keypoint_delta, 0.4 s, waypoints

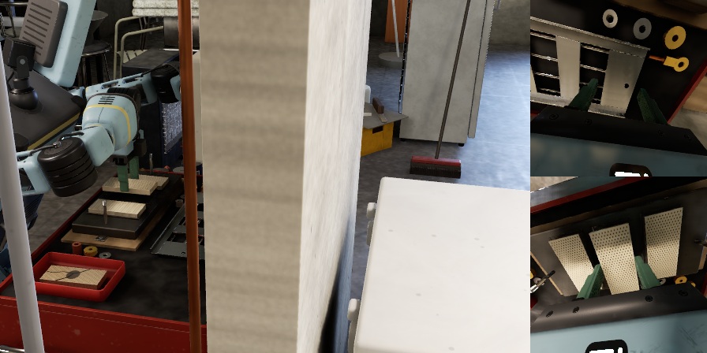R -330 720 1590, 0 100 1, 21 -1 98, 55. L -111 757 1627, -2 100 -1, 21 1 98, 71. Base. Camera 798, 1 40 91, 100 -1 0

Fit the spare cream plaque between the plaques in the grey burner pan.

R500515500501501507499501495 L500500500 B500500500
